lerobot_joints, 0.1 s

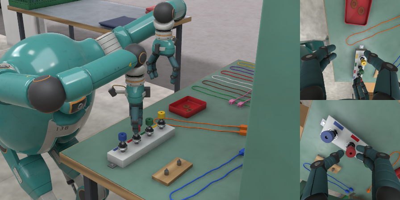R joints 129 40 -72 102 103 -94 -39, 436 29 98, 1 0 -100, -65 76 0, 29, tips 0 -24 145, 12 23 146, -12 23 147. L joints 151 99 -88 131 -58 98 66, 358 258 175, 1 0 -100, 100 2 1, 69, tips 0 44 145, 12 -43 147, -12 -42 147. Torso joints 326. Base. Camera 1192 -771 704, -60 68 -42, 75 66 0
{"right_j1.pos": 129.4, "right_j2.pos": 40.2, "right_j3.pos": -71.6, "right_j4.pos": 101.9, "right_j5.pos": 102.9, "right_j6.pos": -94.4, "right_j7.pos": -39.2, "right_grip.pos": 23, "right_thumb_x.pos": 0.0, "right_thumb_y.pos": -23.6, "right_thumb_z.pos": 145.1, "right_index_x.pos": 11.5, "right_index_y.pos": 23.0, "right_index_z.pos": 146.4, "right_middle_x.pos": -11.5, "right_middle_y.pos": 22.7, "right_middle_z.pos": 146.7, "left_j1.pos": 151.3, "left_j2.pos": 98.7, "left_j3.pos": -88.3, "left_j4.pos": 130.7, "left_j5.pos": -57.6, "left_j6.pos": 97.5, "left_j7.pos": 65.5, "left_grip.pos": 55, "left_thumb_x.pos": 0.0, "left_thumb_y.pos": 43.8, "left_thumb_z.pos": 145.5, "left_index_x.pos": 11.5, "left_index_y.pos": -42.7, "left_index_z.pos": 146.8, "left_middle_x.pos": -11.5, "left_middle_y.pos": -42.3, "left_middle_z.pos": 146.9, "t1.pos": 326.4, "forward.pos": 0.0, "left.pos": 0.0, "turn_left.pos": 0.0}

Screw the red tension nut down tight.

{"right_j1.pos": 128.4, "right_j2.pos": 39.8, "right_j3.pos": -70.0, "right_j4.pos": 101.6, "right_j5.pos": 102.2, "right_j6.pos": -95.6, "right_j7.pos": -66.6, "right_grip.pos": 24, "right_thumb_x.pos": 0.0, "right_thumb_y.pos": -23.7, "right_thumb_z.pos": 145.1, "right_index_x.pos": 11.5, "right_index_y.pos": 23.2, "right_index_z.pos": 146.4, "right_middle_x.pos": -11.5, "right_middle_y.pos": 22.2, "right_middle_z.pos": 146.7, "left_j1.pos": 151.6, "left_j2.pos": 98.7, "left_j3.pos": -88.1, "left_j4.pos": 130.5, "left_j5.pos": -57.3, "left_j6.pos": 97.8, "left_j7.pos": 65.6, "left_grip.pos": 55, "left_thumb_x.pos": 0.0, "left_thumb_y.pos": 44.1, "left_thumb_z.pos": 145.5, "left_index_x.pos": 11.5, "left_index_y.pos": -42.7, "left_index_z.pos": 146.6, "left_middle_x.pos": -11.5, "left_middle_y.pos": -42.6, "left_middle_z.pos": 146.9, "t1.pos": 324.3, "forward.pos": -0.2, "left.pos": 0.1, "turn_left.pos": 0.0}
